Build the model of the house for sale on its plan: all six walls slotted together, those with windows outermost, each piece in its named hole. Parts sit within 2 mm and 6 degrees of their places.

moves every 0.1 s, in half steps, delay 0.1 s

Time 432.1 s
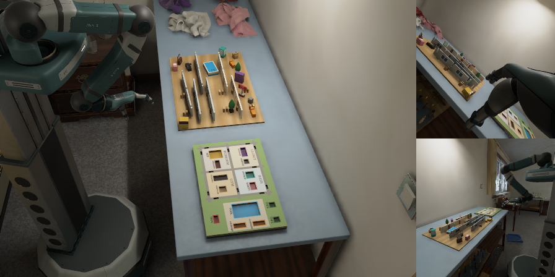C546 R434768540542588523581453535096t515488623i521606624m504606625e447671542

hold
Rm500498500
Ri498500500m500481499
Ri496500500m500456485
Ri495500500m501444462
Rm502457456
Ri498500500m502481467
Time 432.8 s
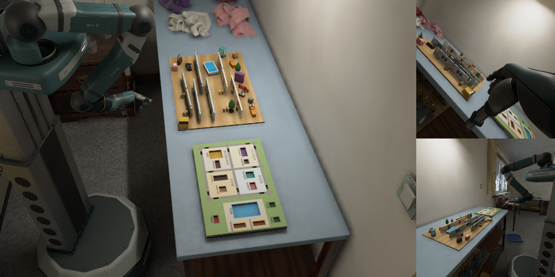C546 R434768540542588523581453535077t515488623i517605624m505554601e447671542

Rm501495486
Rm501498493
Rt500501500i499499500m500500495
R506494519504496504500t500511501i499489501
R514484551511492507500t500514501
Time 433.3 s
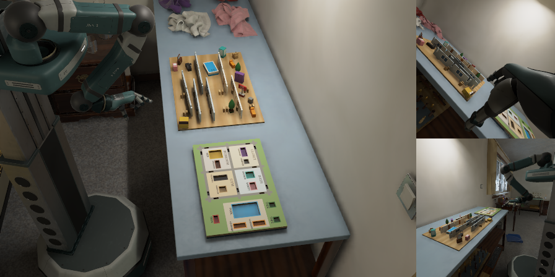C546 R434768540541588523581453535070t515489623i515604624m506543575e447671542

R521474578515488510500t500515501i500485501
R523470594518488514500t500513500i500487500
R525470600520490516500t500513500i500487500
R526470602520492518500t500513500i500489500
R526468604518492518500t500512500i500488500
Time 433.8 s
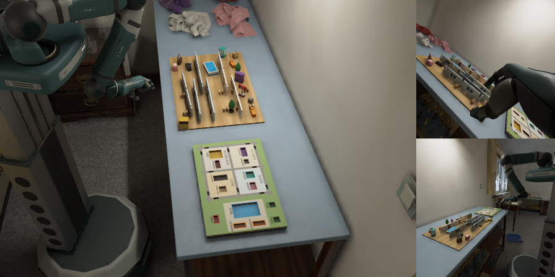C546 R440761562529587539583456536038t515510624i515582625m506544574e442655555

R526468604516494518500t500510500i500488500
R526468602516496518500t500509500i500495500
R526468602516498518500t500507500i500495500
R526468604516498518500t500502500i500496500
R524470602516500518500t500499500i500498500
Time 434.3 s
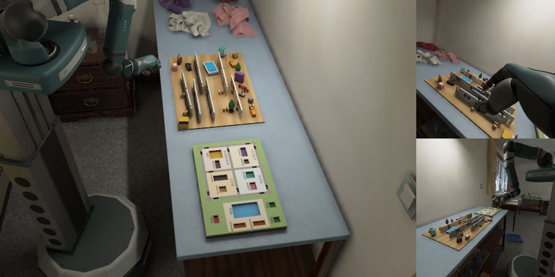C546 R446753589513584553588465533018t515524624i515571625m506544574e432636564

R524470602514502521500t500508498i501490498m500500499
R526470602514502521500t500501500i500498500m500500501
R526468604514502521500t501508498i501492498m500500499
R526470602512504519500t500498501i499504501m500500501
R526470602512504521500
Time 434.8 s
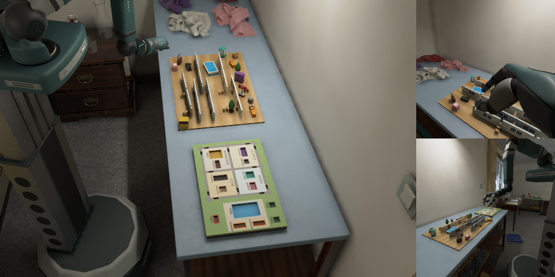C546 R452745616500577563593478528010t515529623i516563624m506544574e424626568

R526470602512506521500
R525470600512506521500
R526470602512506521500
R526470602512506521500
R525470600510506519500
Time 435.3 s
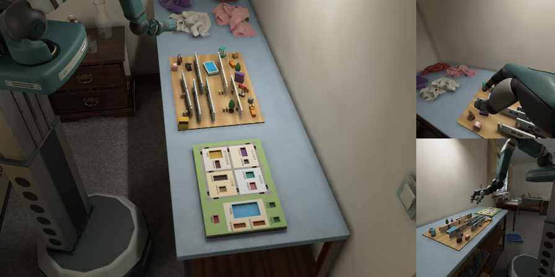C546 R458738643489569572597493522015t515526625i515568626m506544574e419623571

R520476574508506515500
R510488533
hold
hold
hold
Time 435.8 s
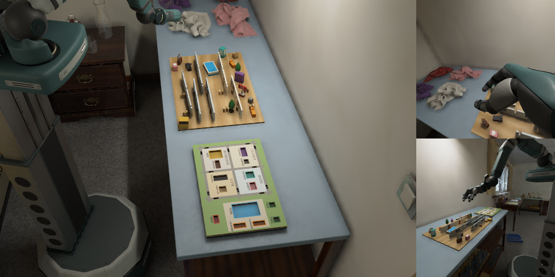C546 R461734655486564575598500518015t515526625i515568626m506544575e417625573

R500500500
hold
R500506500e500508500
R500518498e500518500
R500532498e500532500
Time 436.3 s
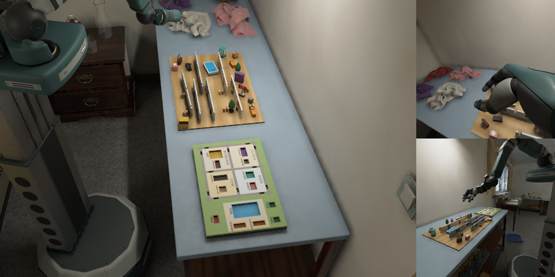C546 R461735655486564575598500518015t515526625i515568626m506544575e417626573

R500542500e500542500
R500550500e500552502
R500554500e502554502
R500554500e502554502
R500548500e500550502
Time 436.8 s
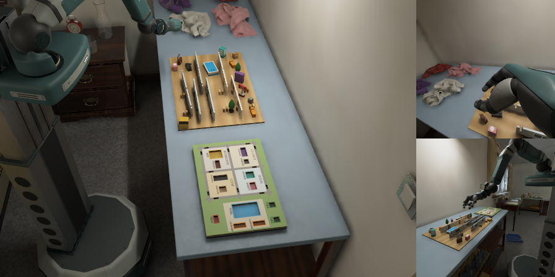C546 R461747655486565575598500518015t515526625i515568626m506544575e417637573

R500544500e500546500
R500542498e500544500
R500544498e500544500
R500544500e500544500
R500544500e500546500
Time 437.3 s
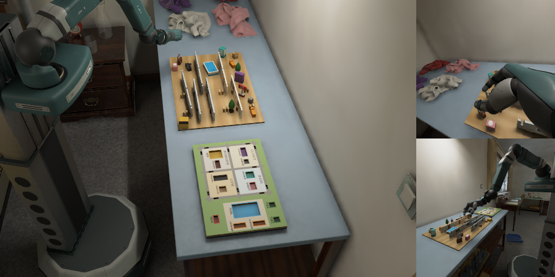C546 R461759655486564575598500518015t515526625i515568626m506544575e417649573

R500546500e500546500
R500544500e500544500
R500542500e500544500
R500542500e500544500
R500542498e500544500
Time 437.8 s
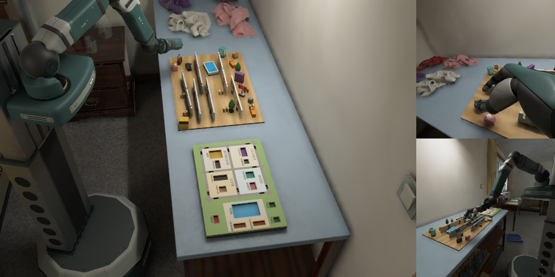C546 R461770655486564575598500518015t515526625i515568626m506544575e417660573

R500540498e500540500
R500532500e500534498
R500520500e498524498
hold
hold
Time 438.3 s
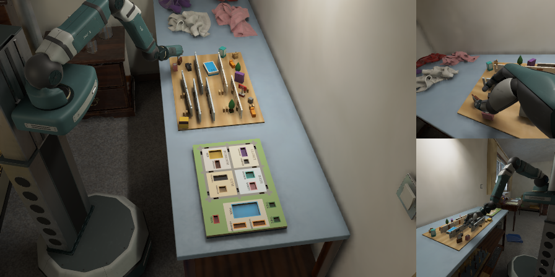C546 R461778655486564575598500518015t515526625i515568626m506544575e417670573

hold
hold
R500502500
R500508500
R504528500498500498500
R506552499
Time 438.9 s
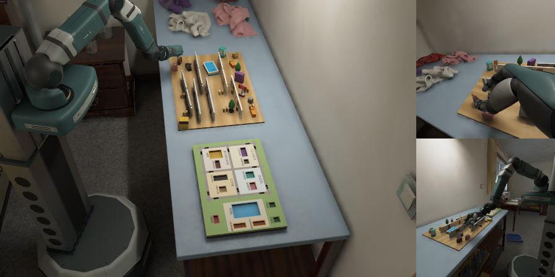C546 R461779655486565575598500518015t515526625i515568626m506544575e417670573

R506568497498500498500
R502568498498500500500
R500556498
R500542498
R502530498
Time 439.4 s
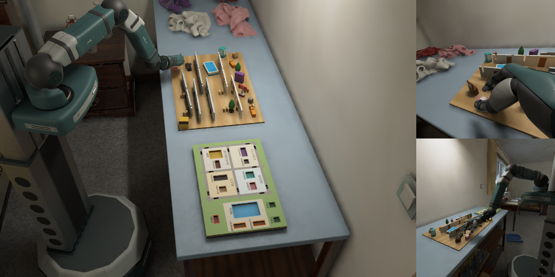C546 R462793655486566574598500519015t515526625i515568626m506544575e419683576

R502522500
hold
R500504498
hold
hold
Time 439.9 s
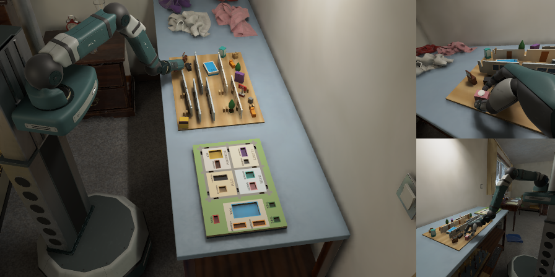C546 R462798655486566574598500519015t515526625i515568626m506544575e419687576

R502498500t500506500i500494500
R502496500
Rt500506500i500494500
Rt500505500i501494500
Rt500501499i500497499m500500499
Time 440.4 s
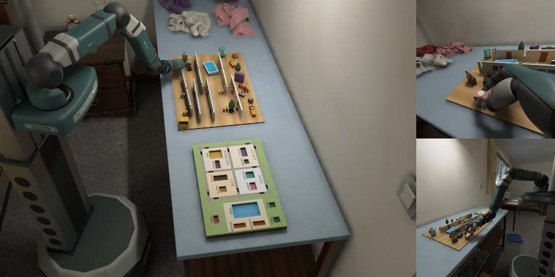C546 R462798655486566574598500519008t515531625i515563626m506544574e420687576

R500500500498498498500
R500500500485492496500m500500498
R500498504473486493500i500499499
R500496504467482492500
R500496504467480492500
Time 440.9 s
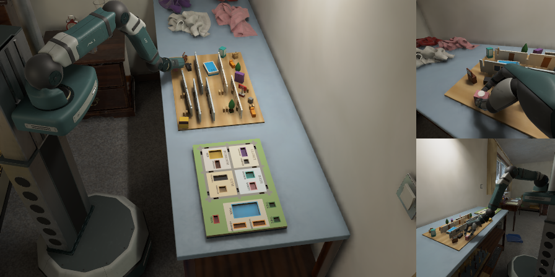C546 R462798655484575564597499525009t515530624i515562625m506544573e419685576

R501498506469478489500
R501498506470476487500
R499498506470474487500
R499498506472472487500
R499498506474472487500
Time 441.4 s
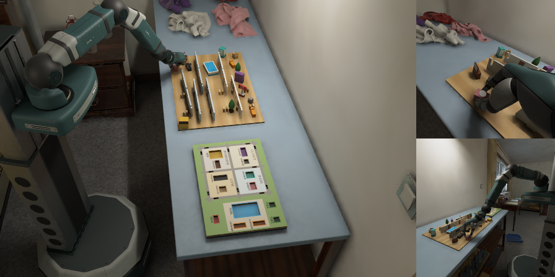C546 R462798656481591538589500545008t515530624i515562625m506544573e419682576

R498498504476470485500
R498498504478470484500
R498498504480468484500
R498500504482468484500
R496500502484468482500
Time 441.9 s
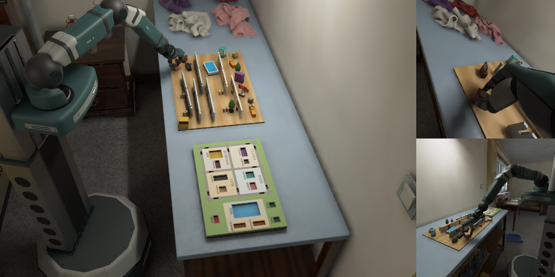C546 R462798656487598514574500568008t515530624i515562625m506544573e418682576

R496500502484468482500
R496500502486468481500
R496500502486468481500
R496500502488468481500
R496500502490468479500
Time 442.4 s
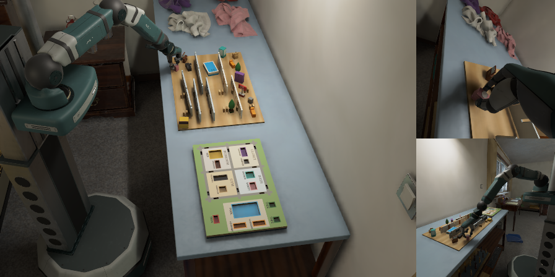C546 R462798656502600499551500586008t515530624i515562625m506544573e417683577

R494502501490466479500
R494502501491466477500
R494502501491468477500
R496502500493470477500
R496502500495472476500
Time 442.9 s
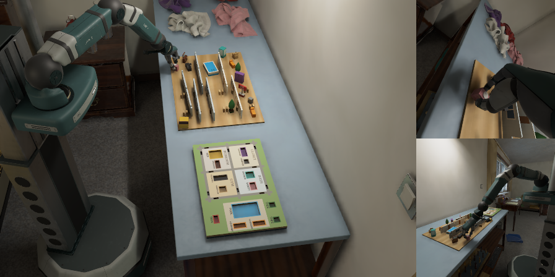C546 R462799656522597494524500597009t515530624i515562625m506544573e415683578

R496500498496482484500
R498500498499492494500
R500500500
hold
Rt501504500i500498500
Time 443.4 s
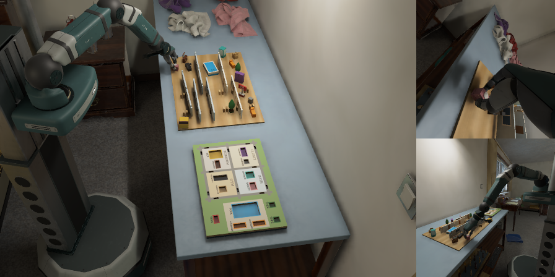C546 R462799656532595496513500599009t515530624i515562625m506544573e415682578

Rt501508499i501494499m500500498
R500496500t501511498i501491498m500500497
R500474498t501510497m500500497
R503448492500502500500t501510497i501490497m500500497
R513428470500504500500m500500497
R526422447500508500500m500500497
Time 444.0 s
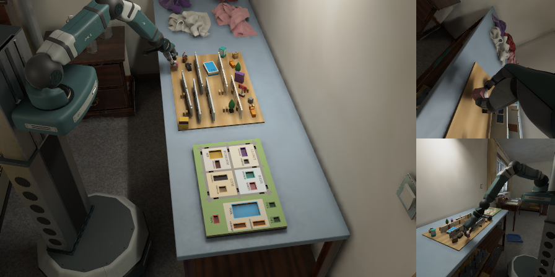C546 R462792655532595496514500599006t515532624i515562625m506544569e414678577

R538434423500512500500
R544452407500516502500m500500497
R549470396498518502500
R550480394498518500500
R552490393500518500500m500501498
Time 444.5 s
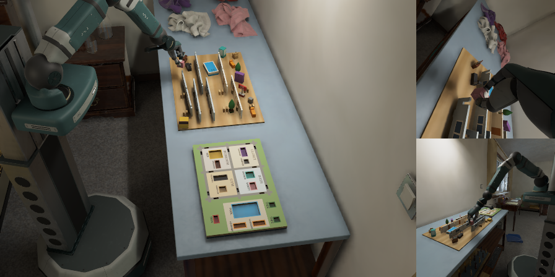C546 R472779634530595492526499596007t515532624i515562625m507544565e418659567

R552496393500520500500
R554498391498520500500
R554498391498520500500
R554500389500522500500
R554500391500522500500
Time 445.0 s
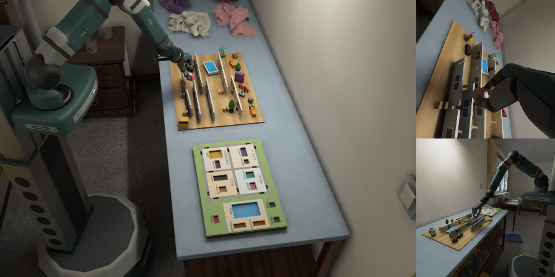C546 R484778607529595487543499590007t515532624i515562625m507545563e425652556

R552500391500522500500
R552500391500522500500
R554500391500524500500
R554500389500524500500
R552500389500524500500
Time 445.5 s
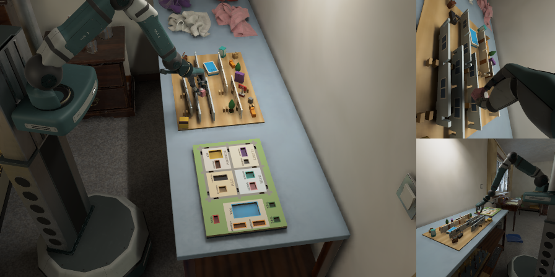C546 R497778580525595482560499580007t515532624i515562625m507545563e432650544

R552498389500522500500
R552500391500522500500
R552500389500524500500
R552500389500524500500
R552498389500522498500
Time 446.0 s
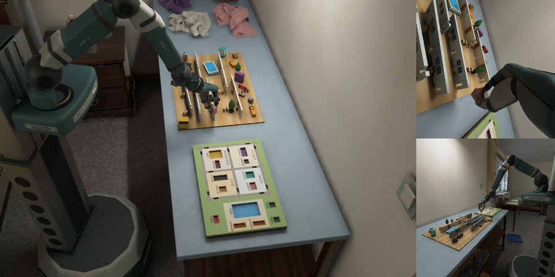C546 R509778552521595477576499565007t515532624i515562625m507545563e438649530

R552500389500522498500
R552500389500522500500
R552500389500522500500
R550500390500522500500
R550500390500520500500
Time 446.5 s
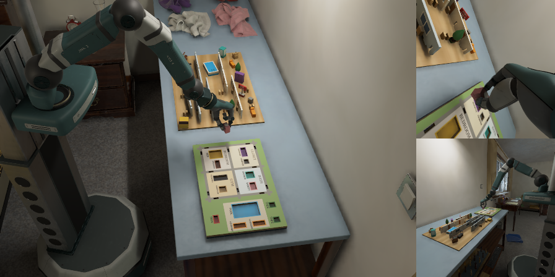C546 R522778525516595474587499549007t515532624i515562625m507545563e443652517

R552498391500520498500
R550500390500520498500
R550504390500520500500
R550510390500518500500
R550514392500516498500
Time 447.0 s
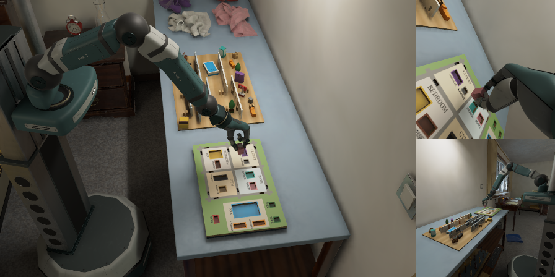C546 R535778498511595471594499533007t515532624i515562625m507545563e447658504

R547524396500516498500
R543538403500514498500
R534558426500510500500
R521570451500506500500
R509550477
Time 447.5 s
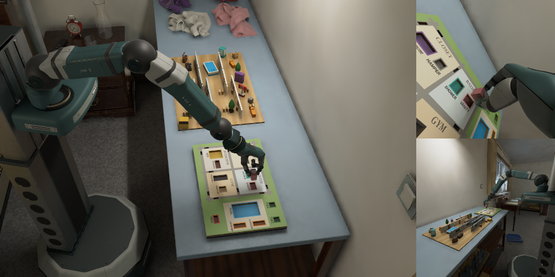C546 R545788475507595470598499521007t515532624i515562625m507545563e452672492

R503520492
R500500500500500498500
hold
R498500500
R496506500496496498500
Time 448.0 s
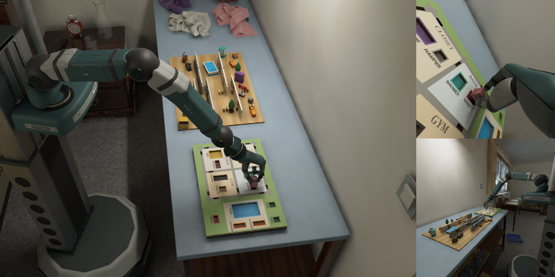C546 R546793473508595470598498520007t515532624i515562625m507545563e454679491

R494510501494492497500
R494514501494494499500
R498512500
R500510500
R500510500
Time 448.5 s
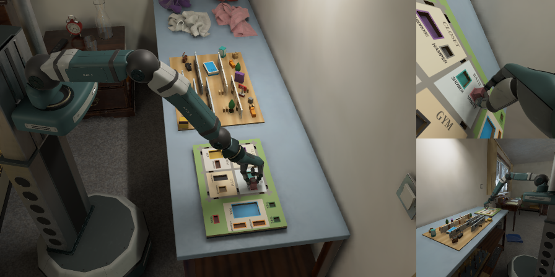C546 R545795473510594467597498524007t515532624i515562625m507545563e454680491

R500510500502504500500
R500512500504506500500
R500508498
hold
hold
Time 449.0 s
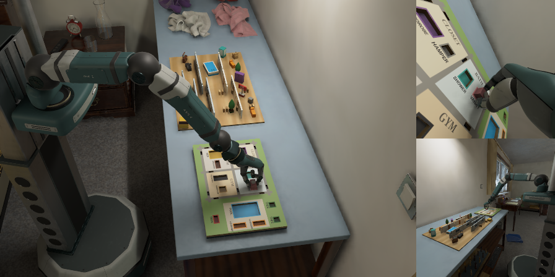C546 R545798473509594469598497521007t515532624i515562625m507545563e454682491

hold
Rt501505499i501495499
Rt501500500i500500501
Rt500498500i500502500
Rt500496500i500503500
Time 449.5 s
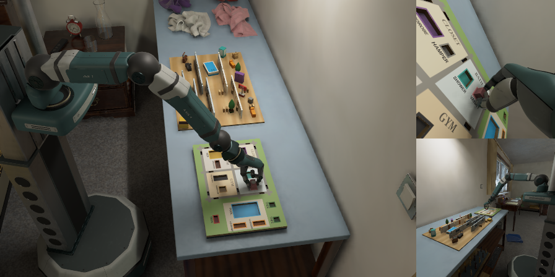C546 R545797473510594468598497521008t515531624i515563626m507545563e454682491

hold
hold
Rm500500503
Ri500501499m500499506
Rm500499504
Rm500499506
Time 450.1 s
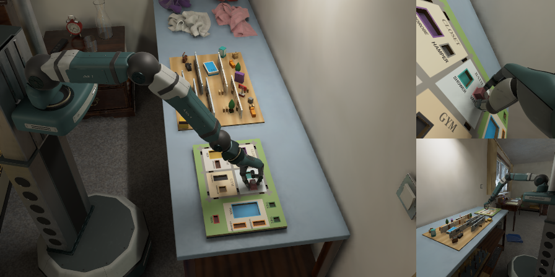C546 R545797473510594468598497521013t515528624i515566626m507545566e454682491

Rm500499505
Rm500500505
R500492500
R500482500m500500502
R500470500
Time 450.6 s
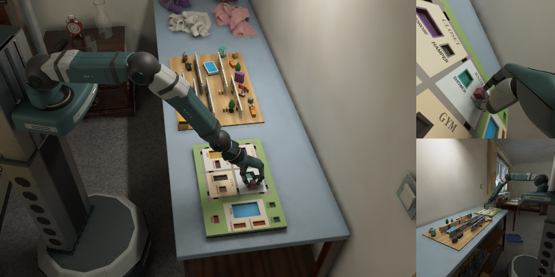C546 R545797473510594468598497521013t515527624i515567625m507544573e454681491

R500462500
R500464500
hold
hold
hold
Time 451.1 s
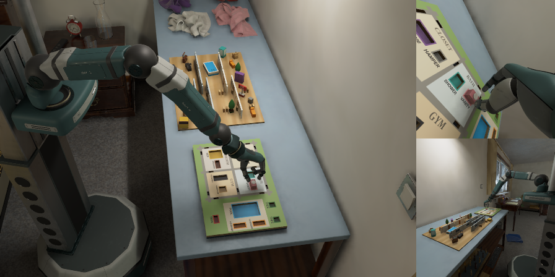C546 R545790473510594468598497521013t515527624i515567625m507543574e453675491

R500500500
R499482492500502500500t500494500i500505500
R497454476502506500500
R494440446502512500500
R492448412504518502500
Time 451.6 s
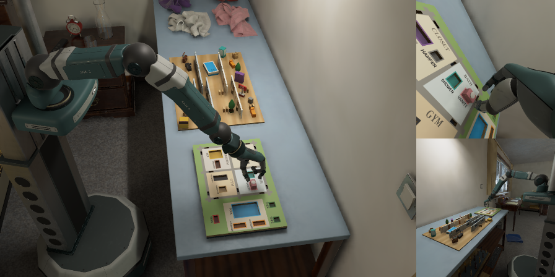C546 R545786471509595469598497520018t515524624i515570625m507543574e452672490

R490468390506522503500
R491482380506526503500
R488490377506526501500
R486496377506526501500
R486498377508526501500
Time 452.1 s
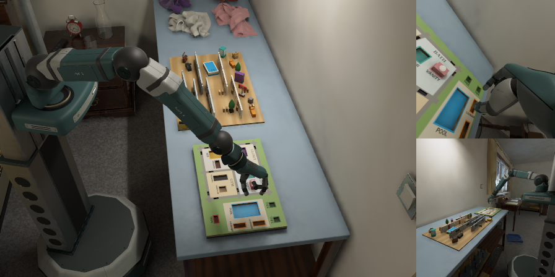C546 R542778445502596472600498500021t515522624i515572625m507543574e448670479

R486500375508526501500
R486500377506524501500
R486500379504522500500
R489500405504518500500
R494500450
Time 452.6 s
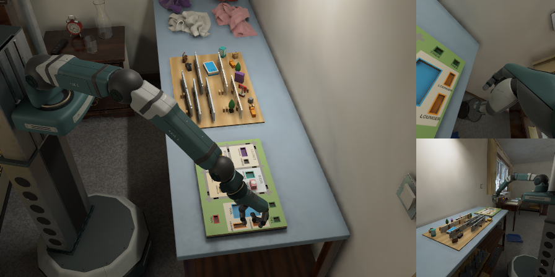C546 R538778415495598479598500478021t515522624i515572625m507543574e445681465

hold
hold
hold
B500500503
B500500510
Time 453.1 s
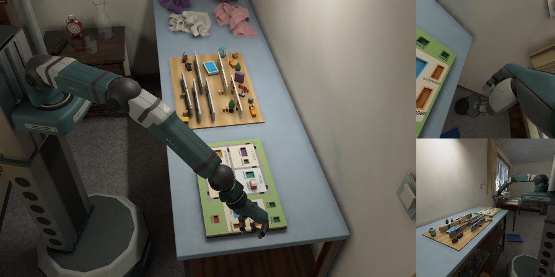C546 R538778408494598480597500474021t515522624i515572625m507543574e445685463

B500500518
B500500526
B500500532
R500500502 B500500539
B500500545
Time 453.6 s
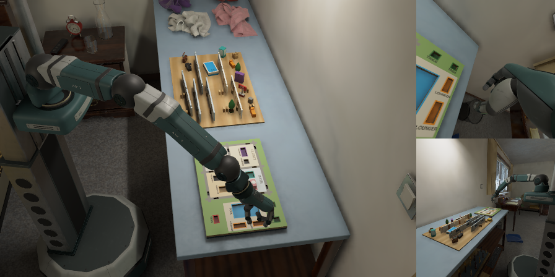C546 R543778419495598480598500479021t515522624i515572625m507543574e447684469

B500500552
B500500558
R500500502 B500500564
B500500568
B500500573
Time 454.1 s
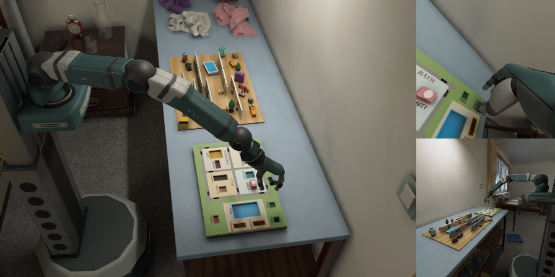C546 R557778458500598479600500499021t515522624i515572625m507543574e453684487

B500500577
B500500581
R500498502 B500500584
B500500586
B500500588
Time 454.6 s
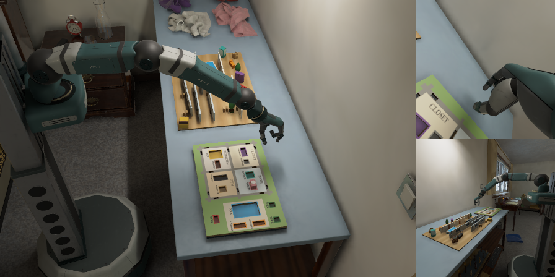C546 R563778515505598480596500527021t515522624i515572625m507543574e456684514

B500500590
B500500591
B500500590
B500500589
B500500588
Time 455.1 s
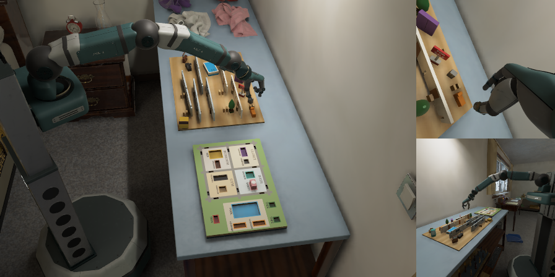C546 R551778579511598483583500556021t515522624i515572625m507543574e449684545

B500500587
B500500584
B500500580
B500500577
B500500572
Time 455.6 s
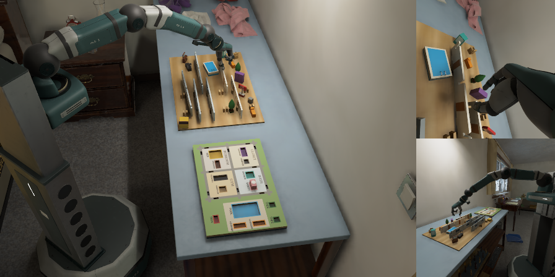C546 R524778629516598486565500576021t515522624i515572625m507543574e434684570

R500500500 B500500567
B500500562
B500500557
R500500500 B500500551
B500500544
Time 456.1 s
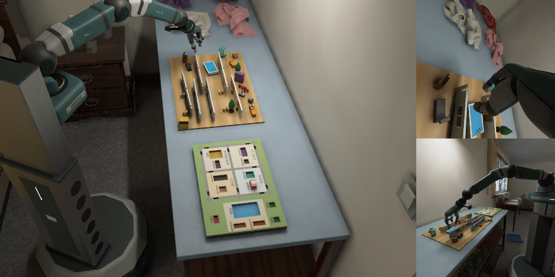C546 R487778669519598491543500590021t515522624i515572625m507543574e417684587

R502500498 B500500538
B500500531
B500500524
R500500500 B500500516
R502500500 B500500508
